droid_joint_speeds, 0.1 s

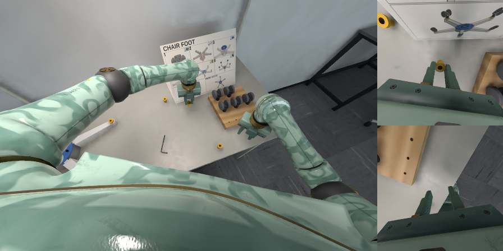R joints 26 29 -35 111 90 -138 117, 391 -200 84, 0 0 -100, -37 -93 0, 40. L joints 70 11 -87 56 97 -89 -89, 546 93 58, 0 -1 -100, 33 -94 1, 23. Torso joints 380. Base. Camera 115 12 617, 45 9 -89, 19 -98 0

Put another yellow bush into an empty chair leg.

[0.06, -0.42, -0.49, 0.07, -0.07, -0.22, -0.10, 0.63, -0.01, -0.01, 0.00, -0.02, -0.01, 0.01, -0.01, 1.00, 0.005, 0.000, 0.000, 0.00]
